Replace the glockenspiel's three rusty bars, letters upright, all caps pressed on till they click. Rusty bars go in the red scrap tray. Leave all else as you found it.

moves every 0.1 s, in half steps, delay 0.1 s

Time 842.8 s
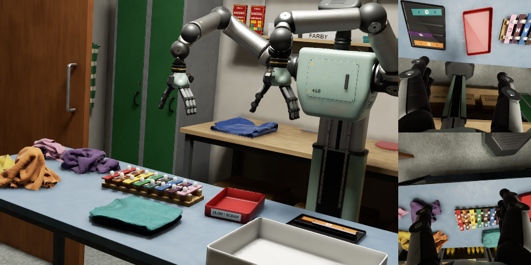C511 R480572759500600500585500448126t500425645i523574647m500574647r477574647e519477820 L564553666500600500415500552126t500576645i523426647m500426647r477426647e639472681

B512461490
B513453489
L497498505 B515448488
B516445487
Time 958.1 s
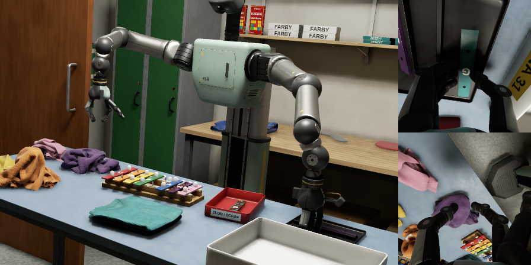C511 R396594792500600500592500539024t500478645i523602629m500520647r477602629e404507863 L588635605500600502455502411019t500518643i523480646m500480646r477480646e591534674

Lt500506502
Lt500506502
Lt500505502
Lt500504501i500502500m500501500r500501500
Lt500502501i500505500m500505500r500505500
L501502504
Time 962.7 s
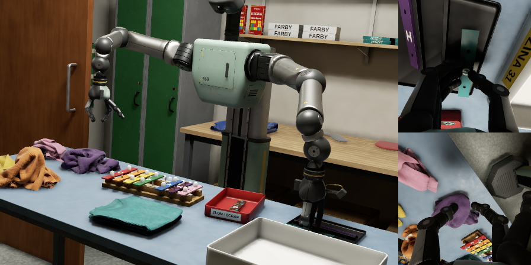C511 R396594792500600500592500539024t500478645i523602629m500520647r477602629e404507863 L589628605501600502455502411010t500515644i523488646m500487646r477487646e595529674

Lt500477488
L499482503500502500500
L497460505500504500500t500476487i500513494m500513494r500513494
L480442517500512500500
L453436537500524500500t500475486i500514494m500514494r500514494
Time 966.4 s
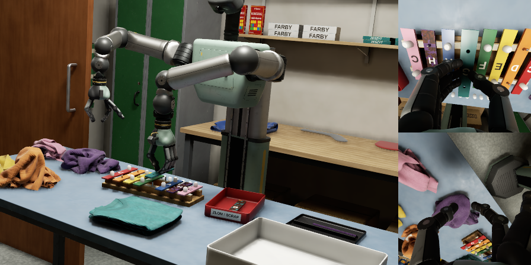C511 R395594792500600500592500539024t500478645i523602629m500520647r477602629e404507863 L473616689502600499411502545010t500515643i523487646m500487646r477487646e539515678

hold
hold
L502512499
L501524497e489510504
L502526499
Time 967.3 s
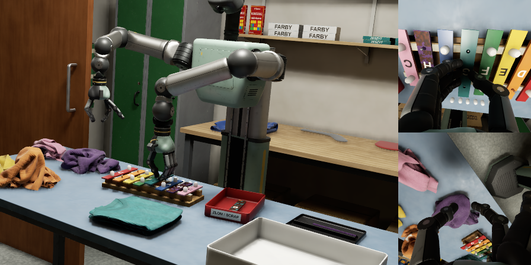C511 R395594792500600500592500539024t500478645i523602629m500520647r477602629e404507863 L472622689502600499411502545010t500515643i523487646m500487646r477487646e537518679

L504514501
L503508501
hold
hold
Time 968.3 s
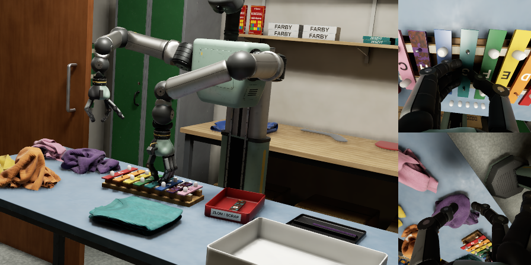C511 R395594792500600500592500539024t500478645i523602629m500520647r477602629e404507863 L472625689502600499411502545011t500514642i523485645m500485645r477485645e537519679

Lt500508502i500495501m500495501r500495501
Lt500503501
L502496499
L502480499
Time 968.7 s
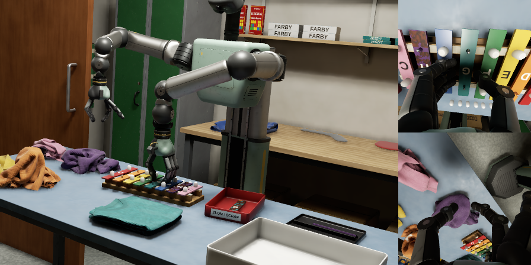C511 R395594792500600500592500539024t500478645i523602629m500520647r477602629e404507863 L472624689502600499411502545033t500526645i523476647m500476647r477476647e537519679

L504462499
L517454494
L533456487501502502500
L564472470
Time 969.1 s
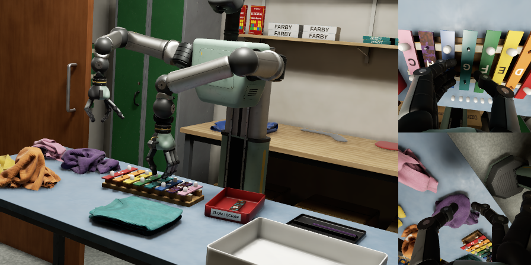C511 R395594792500600500592500539024t500478645i523602629m500520647r477602629e404507863 L474617688501600499411502545033t500526645i523476647m500476647r477476647e542514677

L589492457
L580510462503500501500
L553518476
L524512490
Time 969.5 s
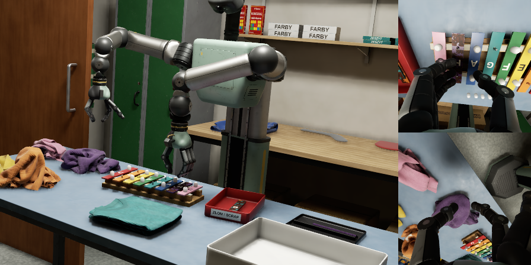C511 R396594792500600500592500539024t500478645i523602629m500520647r477602629e404507863 L490616680500600500411500546033t500526645i523476647m500476647r477476647e558514673

hold
L501498502
hold
L504502501t500498500i500502500m500502500r500502500
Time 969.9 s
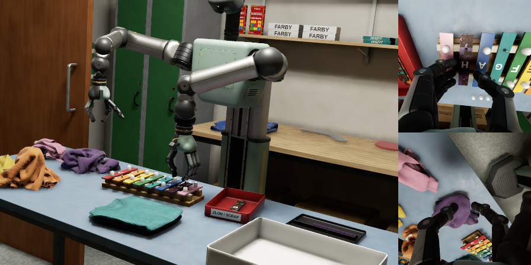C511 R395594792500600500592500539024t500478645i523602629m500520647r477602629e404507863 L491617679500600500411500546033t500526645i523476647m500476647r477476647e558514673

L504516499t500496499
L501532497t500488496i500506498m500506498r500506498
L502534499t500498500i500501500m500501500r500501500
L502528499r500501500
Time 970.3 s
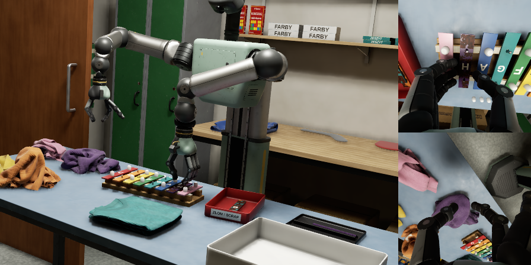C511 R395594792500600500592500539024t500478645i523602629m500520647r477602629e404507863 L491622679500600500411500546023t500520644i523479646m500479646r477479646e557517673

L503522501i500499501m500499501
L503518501
hold
L504504501t500501500
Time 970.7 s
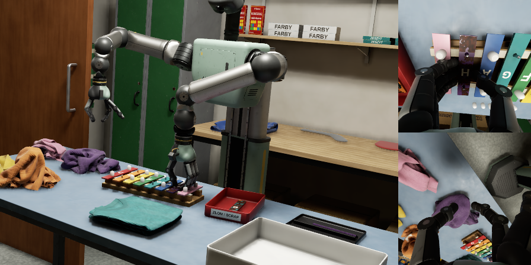C511 R395594792500600500592500539024t500478645i523602629m500520647r477602629e404507863 L491626679500600500411500546025t500522645i523479646m500479647r477479646e556519673

Li500499500r500499500
Lt500502500m500499500
Lt500501500i500501500m500501500r500501500
Li500504500m500504500r500504500
hold
Li500499500m500499500r500504500
Lt500492498i500503499m500503499
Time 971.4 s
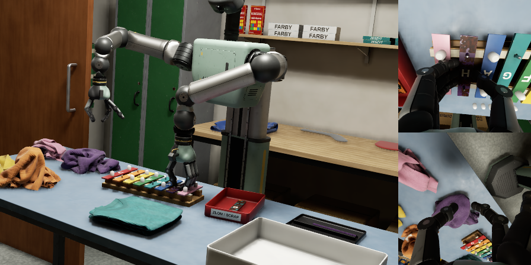C511 R395594792500600500592500539024t500478645i523602629m500520647r477602629e404507863 L491626679500600500411500546024t500523645i523481646m500481647r477481646e556519673

Lt500475490i500511496m500512496r500511496
Lt500462478i500521492m500521492r500519492
Lt500461475i500523490m500523490r500522490
L504506501t500471481i500517493m500517492r500516493
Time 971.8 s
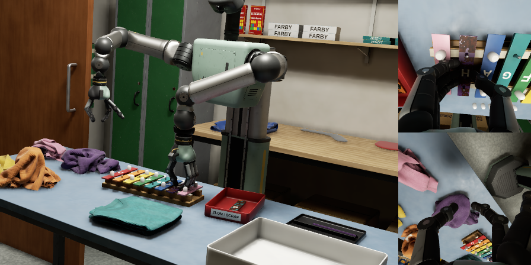C511 R395594792500600500592500539024t500478645i523602629m500520647r477602629e404507863 L491626679500600500411500546011t500514642i523486645m500486645r477486645e556519673

Lt500470481m500517493r500516493
Lt500470480i500517493
Lt500469480r500517493
Lt500468479i500518492m500518492
hold
Lt500467478m500519492r500518492
L504506501
L504496501e500492500
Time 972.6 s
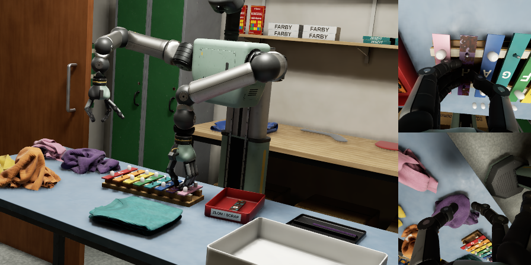C511 R395594792500600500592500539024t500478645i523602629m500520647r477602629e404507863 L491626679500600500411500546011t500514642i523486645m500486645r477486645e556519673

L504486501
L503476501t500469480m500518492r500517493
L503470501t500474484i500515494m500515494r500514494
L503462501t500478488i500512495m500512495r500512495
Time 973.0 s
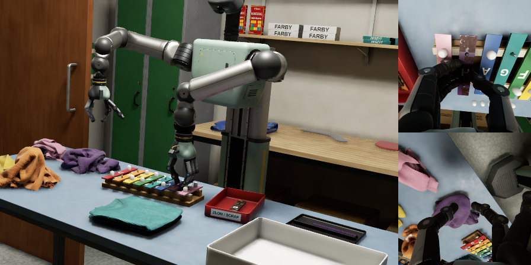C511 R395594792500600500592500539024t500478645i523602629m500520647r477602629e404508863 L491622679500600500411500546011t500514642i523485645m500485645r477485645e557516673

L506456498
L530464488500498500500
L561480475500496500500t500476486i500513494m500514494r500513494
L591492463501492502500t500473483i500516493m500516493r500515493
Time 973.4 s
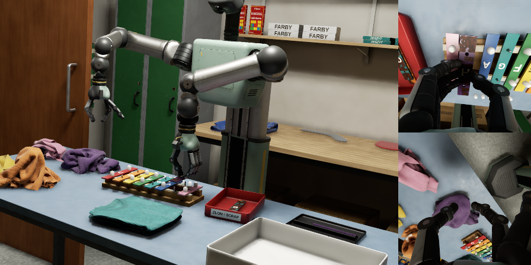C511 R395594792500600500592500539024t500478645i523602629m500520647r477602629e404507863 L495615677500600500411500545011t500514642i523485645m500485645r477485645e561513672

L611496454501490502500t500469480i500518492m500518492r500517492
L621498451500492500500e612498507
L621500451499492498500t500474485i500515494m500515494r500514494
L619500451500492500500t500478488i500512495m500512495r500512495
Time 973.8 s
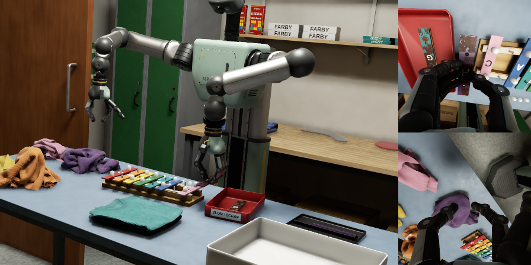C511 R396594792500600500592500539024t500478645i523602629m500520647r477602629e404508863 L522615666500600500408500539011t500514642i523485645m500485645r477485645e590513673

L611502454500492500500
L580518469499494498500
L545530483499496498500
L517522494
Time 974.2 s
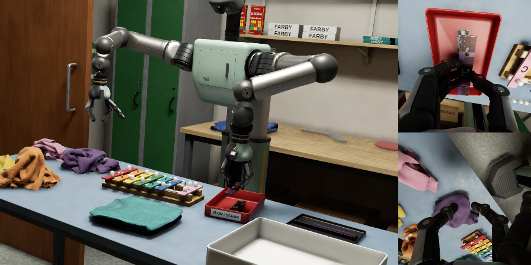C511 R396594792500600500592500539024t500478645i523602629m500520647r477602629e404508863 L540618658500600500406500535011t500514642i523485645m500485645r477485645e604517677

L504508499
hold
hold
hold
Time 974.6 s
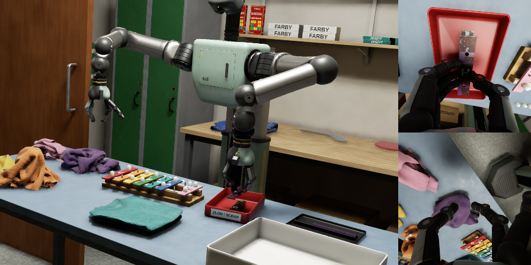C511 R395594792500600500592500539024t500478645i523602629m500520647r477602629e404508863 L540619658500600500406500534011t500514642i523485645m500485645r477485645e605517677

hold
L501498502
L499498503
hold
hold
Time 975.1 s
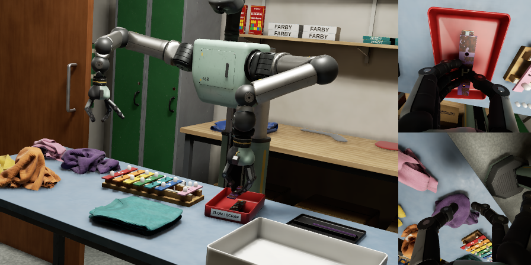C511 R395594792500600500592500539024t500478645i523602629m500520647r477602629e404508863 L540619658500600500406500534011t500514642i523485645m500485645r477485645e604517677

hold
L505518503
L507540502
L507546502
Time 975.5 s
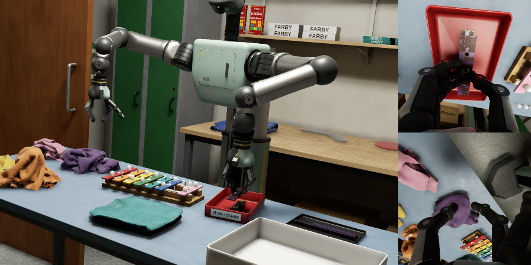C511 R396594792500600500592500539024t500478645i523602629m500520647r477602629e404508863 L540622658500600500406500534011t500514642i523485645m500485645r477485645e604518677

L503540501
L501532502
L501524502
hold
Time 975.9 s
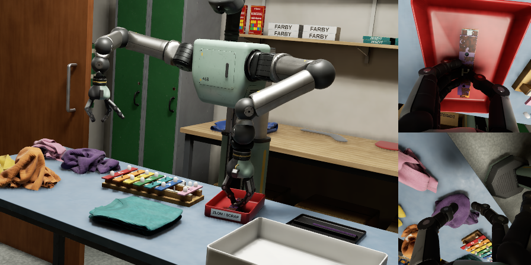C511 R396594792500600500592500539024t500478645i523602629m500520647r477602629e404508863 L541632658500600500406500535011t500514642i523485645m500485645r477485645e602521676

L501502502
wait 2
Lt500479488
L503496501t500486493i500507497m500507497r500507497
L503494501t500501500i500497500m500497500r500497500
Lt500511502i500490501m500490501r500490501
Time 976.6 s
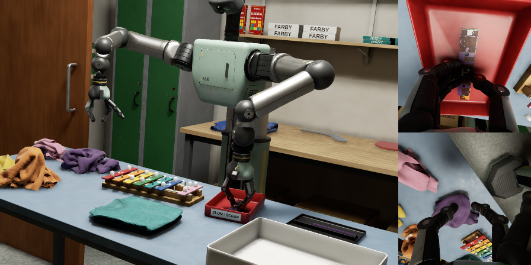C511 R395594792500600500592500539024t500478645i523602629m500520647r477602629e404508863 L541632658500600500406500534011t500514642i523485645m500485645r477485645e602522676

Lt500514503i500489501m500489501r500489501
hold
Lt500507502i500496501m500496501r500496501
hold
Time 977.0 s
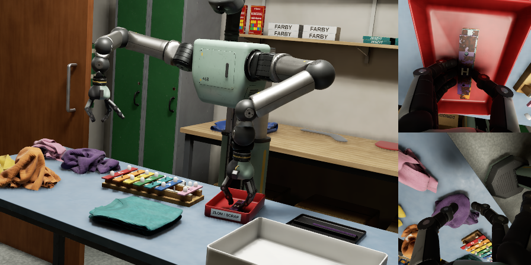C511 R396594792500600500592500539024t500478645i523602629m500520647r477602629e404508863 L541631658500600500406500534030t500524644i523476646m500476646r477476646e602521676

L501494502
L501476502
L500454500500498500500
L503436501499486503500
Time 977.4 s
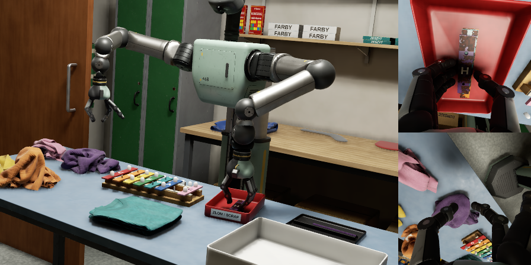C511 R395594792500600500592500539024t500478645i523602629m500520647r477602629e404508863 L541628658500600500406500534034t500527645i523474647m500475647r477474647e604520677

L506430500499470504500
L523444492500446506500
L540466487501426508500
L553486482501416510500
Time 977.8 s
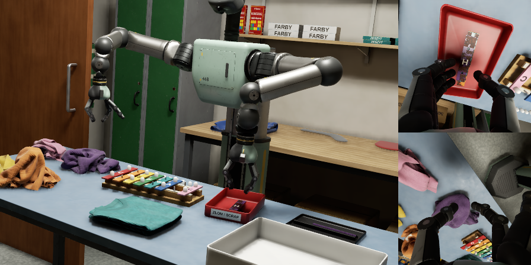C511 R395594792500600500592500539024t500478645i523602629m500520647r477602629e404508863 L542616657497600499401497512034t500527645i523475647m500475647r477474647e610519680

L556494479501414510500
L558500478503414509500
L558500478502414512500
L558500478502412512500
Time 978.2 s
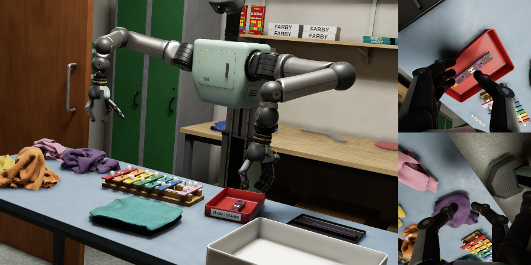C511 R396594792500600500592500539024t500478645i523602629m500520647r477602629e404508863 L555615652490599496418489444034t500527645i523475647m500475647r477474647e627523690

L558498478502412512500
L558498478504414511500
L558498478505412515500
L557498481508414516500
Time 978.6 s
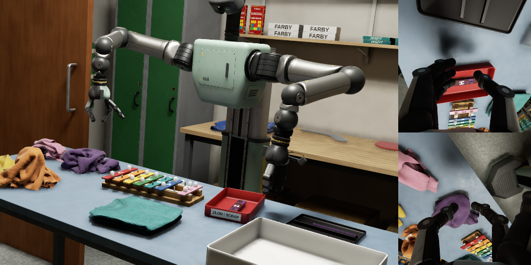C511 R396594792500600500592500539024t500478645i523602629m500520647r477602629e404508863 L568615646485598490470486406034t500527645i523475647m500475647r477474647e637526699

L559498480508414518500e534518544
L558500478508414518500e531522540
L556500479508416518500e525522536
L559500480508414518500
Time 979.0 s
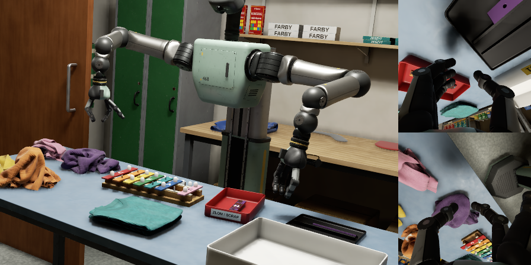C511 R396594792500600500592500539024t500478645i523602629m500520647r477602629e404507863 L580615641479597484535492407034t500527645i523475647m500475647r477474647e644531708

L556498479509416520500
L558498478510416522500
L556498479510416522500e514522529
L557498481513418525500
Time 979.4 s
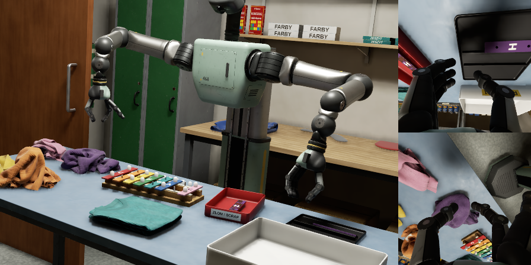C511 R396594792500600500592500539024t500478645i523602629m500520647r477602629e404507863 L593615636476594477584508446034t500527645i523475647m500475647r477474647e648534716

L556498479511416528500
L559500480511416528500e509524527
L556498479511418528500e506528523
L555502481514418529500e504524518
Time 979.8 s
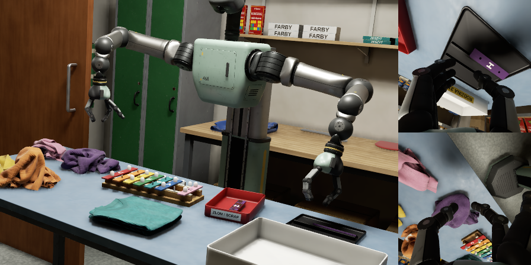C511 R396594792500600500592500539024t500478645i523602629m500520647r477602629e404507862 L604615632474592471596527498034t500527645i523475647m500475647r477474647e650538721

L549508483512420530500e503524516
L543520483511422528500e499532517
L536534488511430526500
L523546492509448520500
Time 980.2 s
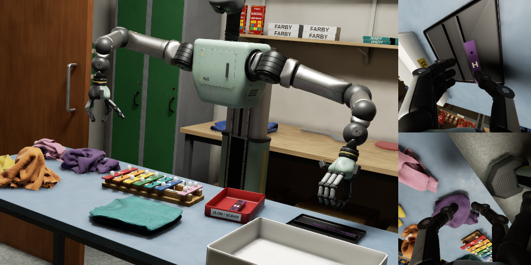C511 R396594792500600500592500539024t500478645i523602629m500520647r477602629e404507862 L615618627474589463567544560034t500527645i523475647m500475647r477474647e650546725

L510548499504466513500
L503530501502482506500
hold
hold
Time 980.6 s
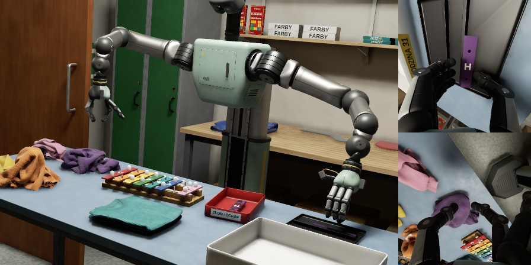C511 R396594792500600500592500539024t500478645i523602629m500520647r477602629e404507862 L618627626474588461548547574034t500527645i523475647m500475647r477475647e650548726

hold
hold
hold
L502512499498500501500t500496500i500504500m500504500r500504500
L501524497t500495500i500505500m500506500r500505500
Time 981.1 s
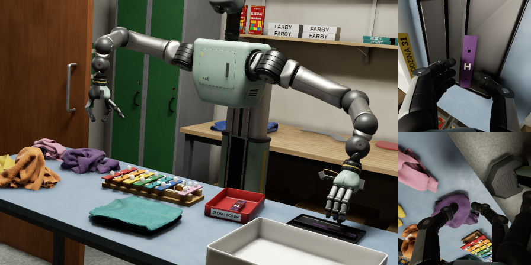C511 R396594792500600500592500539024t500478645i523602629m500520647r477602629e404507862 L618627625474588460548547574033t500526645i523475647m500475647r477475647e650549726

L499524496t500495500i500505500r500505500
L496516495t500489497i500505499m500505499r500505499
L496514495t500498500i500501500m500501500r500501500
L497512497i500501500r500501500
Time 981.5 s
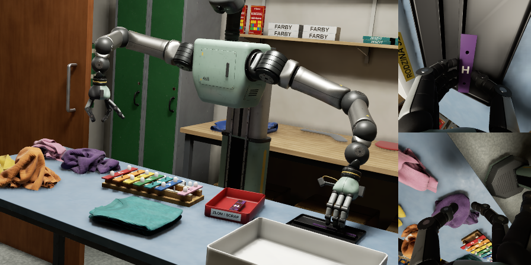C511 R396594792500600500592500539024t500478645i523602629m500520647r477602629e404507862 L618632624474588460548547574021t500519644i523480646m500481647r477480646e649549725

hold
L499502503t500503501
Lt500504501
hold
Lt500501501i500501500m500502500r500502500
Lt500497501i500505500m500505500r500505500
